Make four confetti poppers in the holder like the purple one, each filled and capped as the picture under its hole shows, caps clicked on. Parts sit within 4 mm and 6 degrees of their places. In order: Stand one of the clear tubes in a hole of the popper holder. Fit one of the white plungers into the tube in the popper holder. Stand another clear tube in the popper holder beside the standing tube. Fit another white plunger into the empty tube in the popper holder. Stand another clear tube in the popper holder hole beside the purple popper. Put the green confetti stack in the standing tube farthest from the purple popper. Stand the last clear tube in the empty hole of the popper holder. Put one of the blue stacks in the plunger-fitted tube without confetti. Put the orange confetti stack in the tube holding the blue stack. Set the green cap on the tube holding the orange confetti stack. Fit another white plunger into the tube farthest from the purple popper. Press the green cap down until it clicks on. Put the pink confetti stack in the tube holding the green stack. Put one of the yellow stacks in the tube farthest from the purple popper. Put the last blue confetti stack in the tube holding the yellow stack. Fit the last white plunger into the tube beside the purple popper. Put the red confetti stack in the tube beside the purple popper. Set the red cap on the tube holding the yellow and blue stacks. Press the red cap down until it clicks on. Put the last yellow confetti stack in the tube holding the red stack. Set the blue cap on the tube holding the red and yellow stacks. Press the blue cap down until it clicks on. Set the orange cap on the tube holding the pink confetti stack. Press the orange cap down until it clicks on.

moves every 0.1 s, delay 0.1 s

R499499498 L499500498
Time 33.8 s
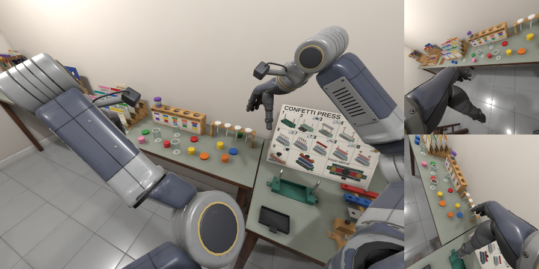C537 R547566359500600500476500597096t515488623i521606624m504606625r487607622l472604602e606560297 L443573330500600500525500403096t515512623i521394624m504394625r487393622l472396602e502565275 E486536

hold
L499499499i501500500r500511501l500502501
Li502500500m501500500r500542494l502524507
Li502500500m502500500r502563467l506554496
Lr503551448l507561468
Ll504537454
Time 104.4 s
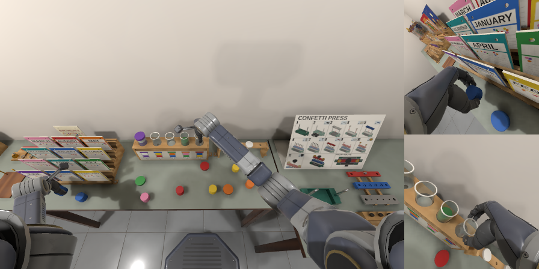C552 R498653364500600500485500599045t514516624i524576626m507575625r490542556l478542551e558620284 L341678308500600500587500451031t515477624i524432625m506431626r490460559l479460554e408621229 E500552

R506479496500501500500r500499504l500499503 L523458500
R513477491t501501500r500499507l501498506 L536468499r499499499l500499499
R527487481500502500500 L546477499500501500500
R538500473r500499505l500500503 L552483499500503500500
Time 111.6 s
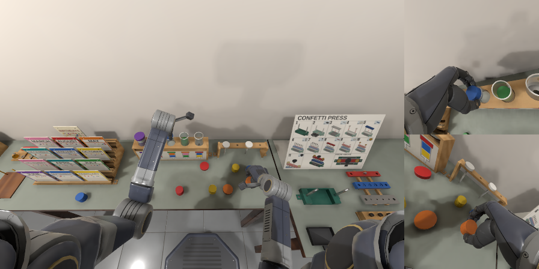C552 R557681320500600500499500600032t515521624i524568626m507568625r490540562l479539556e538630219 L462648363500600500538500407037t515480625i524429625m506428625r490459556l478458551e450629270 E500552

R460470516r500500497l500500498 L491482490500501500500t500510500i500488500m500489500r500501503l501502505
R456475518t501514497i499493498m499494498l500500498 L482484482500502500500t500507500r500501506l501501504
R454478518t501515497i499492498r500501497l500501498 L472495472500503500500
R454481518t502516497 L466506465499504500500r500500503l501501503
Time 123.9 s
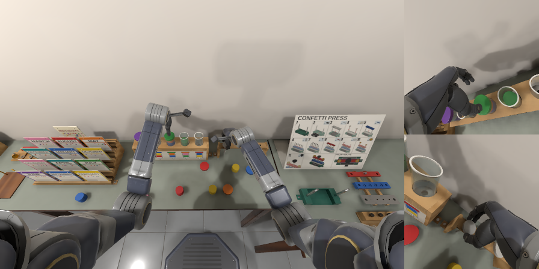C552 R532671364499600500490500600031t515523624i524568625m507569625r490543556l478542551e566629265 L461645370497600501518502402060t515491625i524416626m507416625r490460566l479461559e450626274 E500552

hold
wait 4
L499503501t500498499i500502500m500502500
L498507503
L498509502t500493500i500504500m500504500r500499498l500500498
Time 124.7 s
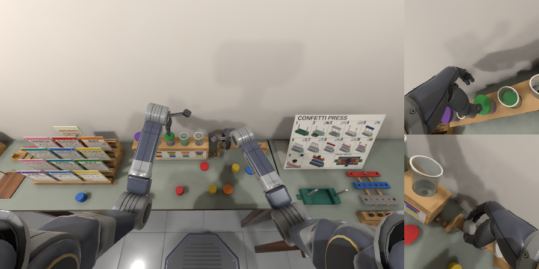C552 R532671364499600500490500600031t515523624i524568625m507569625r490543556l478542551e566629266 L461646371497600501518502402059t515490625i524416626m507417625r490460566l479461559e450626274 E500552

L499511500t500497500i500501500m500501500r500499500l501500500
L499514499t500501500r500500501l500500501
Rt502515497m499494499 L499520498m500499500
L499524498t500500501
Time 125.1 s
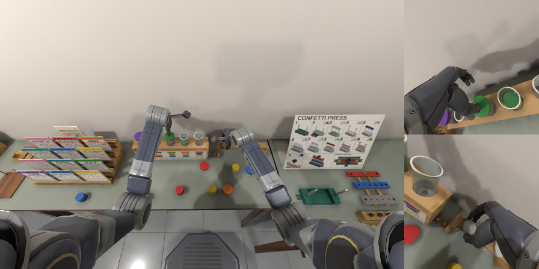C552 R532670364499600500490500600031t515523624i524568625m507570625r490543556l478542551e565629266 L460648372497600502518503402055t515489624i524419626m507419625r490459566l479461559e449627274 E500552

L499527497t501498501
Rt501513497i498490498m500492497 L498528496
L498525495t503496501
L497510495t504496502
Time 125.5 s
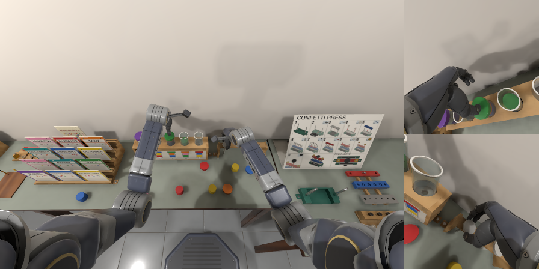C552 R532671365499600500491500600031t516524624i524569626m506570625r490543556l478542551e565629268 L460649374498600501518501402057t512491623i524419625m507419625r490460566l478461560e449626277 E500552

L497494496t504496502
L498491498
Lt501500500
Rt501515497i499492498m500494499 Lt499501499
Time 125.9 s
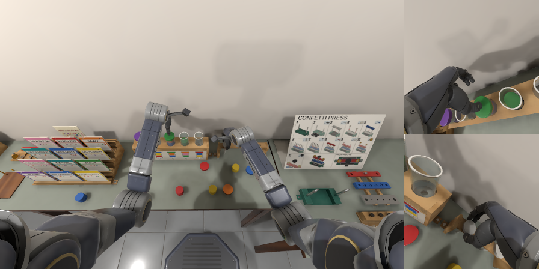C552 R532671364500600500490500600031t515522624i524568626m506569625r490543556l478542551e566629265 L460647371497600500518500402053t516486625i524419625m507418625r490460566l478461560e450626275 E500552

L501497497t499502499
Lt499500499
R500497499 L500496500t500495500i500503500m500502500r500500499l500500499
R500490499 L499492498t499498500i500502500r500500499
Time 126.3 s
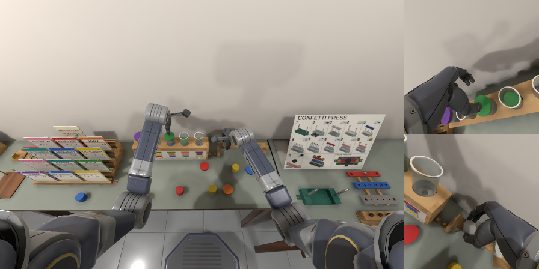C552 R532670364499600500490500600031t515523624i524568626m506569625r490543556l478542551e566629266 L460646371497600501518502402054t516488624i524419625m507418625r490460566l478461560e450626274 E500552

R500475499 L497485491t500495500i500503500m500503500
R500461499 L493482482500501500500t499501500i500501500m500501500r500500501l501500500
R500451499 L488492469r500500501
R497447499 L485506458499501499500t500502500i500499500
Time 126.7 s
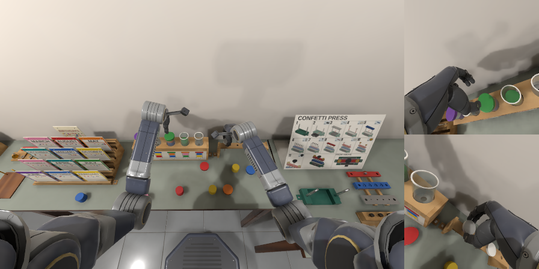C552 R532660363499600500491500600031t515523624i524568626m506569625r490543556l478542551e566628267 L459641367497600502518502402047t515483624i524421626m506421625r490460566l478461559e449627273 E500552

R487449499 L483516453499502499500
R475453499 L482520453
R464459499 L482522454500501500500
R457465499 L483523455499502499500
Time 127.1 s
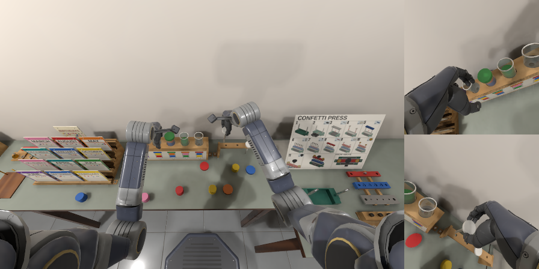C552 R527638364499600500490500600031t515523624i524568626m506569625r490543556l478542551e566623278 L451646348497600501515502401049t515485624i524421626m506421625r490460566l479461559e447633254 E500552

R454470499 L483523454499502499500
R454474500 L483523454
R458483499 L484523454500502499500
R465494498 L484523455
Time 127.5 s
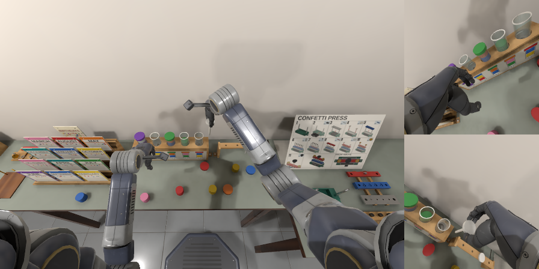C552 R507625364500600500491500600031t515523624i524568626m506569625r490543556l478542551e558614291 L444657328498600501513501401049t515485624i524421626m506421625r490460566l479461559e449634229 E500552

R480502499 L484526456499501500500
R494505500 L485529459499502500500
R500504500 L488531466
R501502499 L492531475
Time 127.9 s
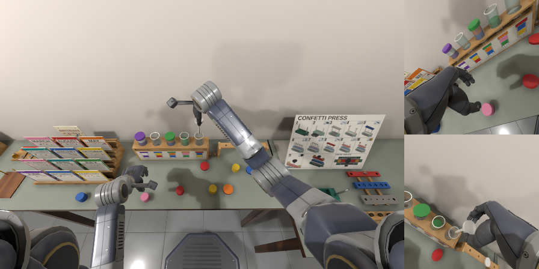C552 R497624364500600500491500600031t515523624i524568626m506569625r490543556l478542551e553612294 L437668310500600500510500401049t515485624i524421626m506421625r490460566l479461559e454627208 E500552

L496524486
L498515494
L499507498
L501503499
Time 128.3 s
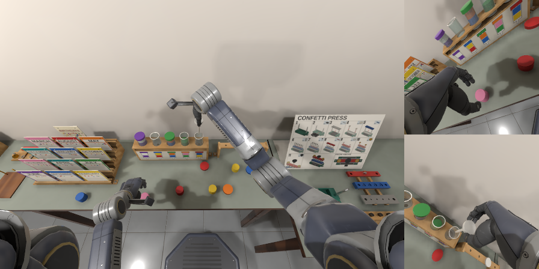C552 R497625364500600500490500600031t515523624i524568626m506569625r490543556l478542551e552612294 L434679303499600500510500400049t515485624i524421626m506421625r490460566l479461559e455624202 E500552

L501500500
hold
hold
hold
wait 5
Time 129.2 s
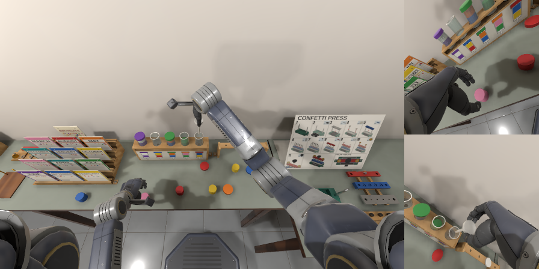C552 R497625364500600500490500600031t515523624i524568626m506569625r490543556l478542551e552612294 L434680303499600500510500400049t515485624i524421626m506421625r490460566l479461559e455624202 E500552

R501501499 L501501499
R500504499 L500505500
R500513499501500499500 L500513500
R500525499501500498500 L500524500500501499500
R500534499 L501526500t500495500i500505500m500505500
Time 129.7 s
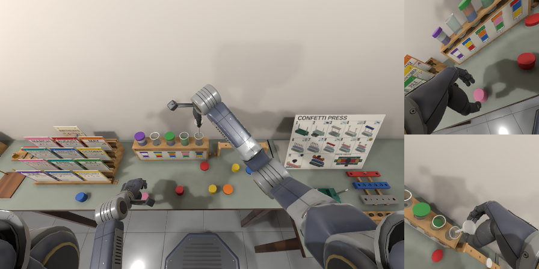C552 R497628364500600500490500600031t515523624i524568626m506569625r490543556l478542551e553613292 L434683303500600500510500400049t515485624i524421626m506421625r490460566l479461559e455624202 E500552

R500538499 L500519499
R501535499 L500509499t500495500i500505500m500505500
R501527498 L500503499t500496500i500506500m500505500
R501518498 L501500499t500496500i500506500m500505500
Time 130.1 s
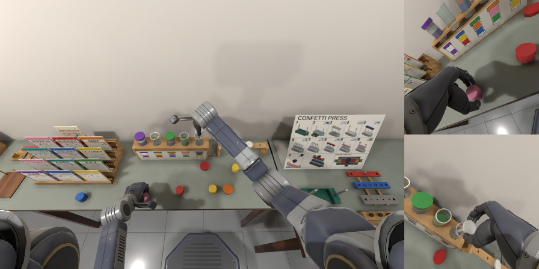C552 R497644364501600500490500600031t515523624i524568626m506569625r490543556l478542551e553618287 L434691303500600500509500400040t515481624i524425626m506426625r490460566l479461559e454625203 E500552

R500511499 Lt500496500i500506500m500505500
R500506499 Lt500499500i500506500m500502500
Li500501500
Lt500494499i499503499m500503499r500500499
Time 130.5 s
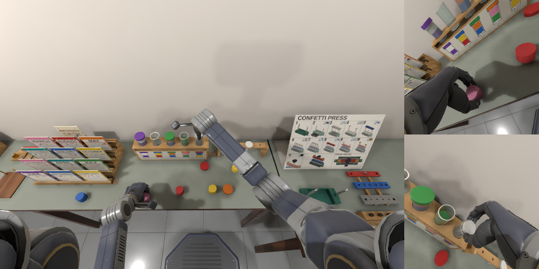C552 R497649364501600501490499600031t515522624i524568626m506569625r490543556l478542551e553620285 L434691303500600500509500400033t515479625i524431626m506430625r490460566l479461559e454625204 E500552

Lt501488497i499505498m500505498r500500497l500500498
Lt501484497i499507498m500507498
Rt500508499i500496499m500497499 L500498499r500500497l501500497
Rt500501500i500499500m500499500 L500494499i499507498r500500497
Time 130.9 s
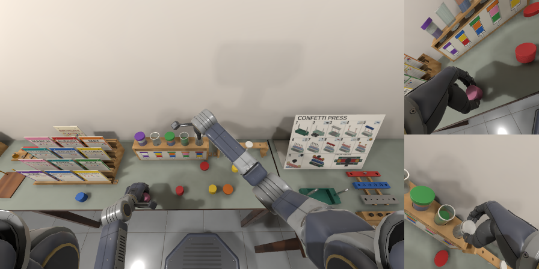C552 R497649364501600501491499600031t515522624i524568626m506569625r490543556l478542551e554620285 L434691303500600500509500400031t515478624i524432625m507431625r490460564l479461558e454625204 E500552

R501499499t500499500i500502500m500501500 L502485502r500500497l501499497
Rt500498500i500503500m500503500 L506472507r500500497
R500497499t500497500i500504500m500504500 L513463514
R500493499t500494500i500509500m500508500r500499502l500499501 L520461523r500499497l500500498
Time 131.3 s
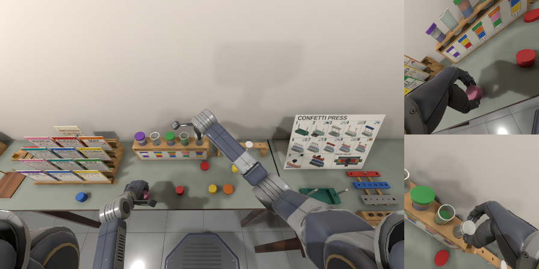C552 R497649364501600501490499600035t515520625i524570626m506570625r490543556l478542551e554620285 L435685305500600500509500400031t515477624i524432625m507431625r490460561l479460555e454625204 E500552

R505490497500501500500t500494500m500507500 L525464530
R515489492t500496500i500506500m500506500r500498506l501498505 L528467534
R527495486500501500500t500499500r500499504l501499504 L530469536r499499498l500499499
R538507480500501500500m500501500r500497504l501499506 L531470536
